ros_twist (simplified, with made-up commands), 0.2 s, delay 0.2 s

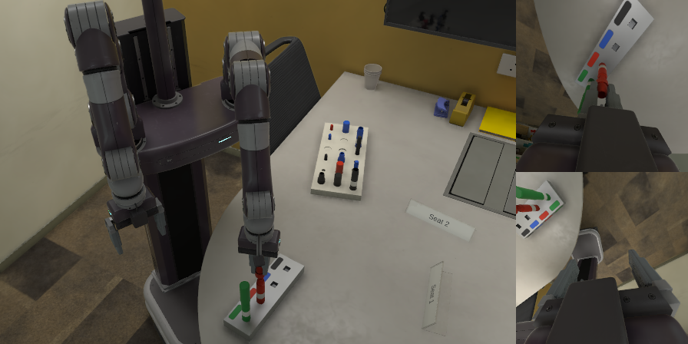R 342 -264 318, 0 0 -100, 0 -100 0, 94. L 468 -20 173, 0 0 -100, 68 73 0, 19. Base. Camera 1148 -443 1184, -64 40 -65, 54 84 -1

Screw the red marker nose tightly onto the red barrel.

right_twist: {linear: {x: 0.000, y: 0.000, z: 0.000}, angular: {x: 0.00, y: 0.00, z: 0.00}}
right_gripper: {position: 0.094}
left_twist: {linear: {x: 0.006, y: 0.002, z: -0.018}, angular: {x: 0.00, y: 0.00, z: 0.00}}
left_gripper: {position: 0.000}
cmd_vel: {linear: {x: 0.000, y: 0.000}, angular: {z: 0.00}}
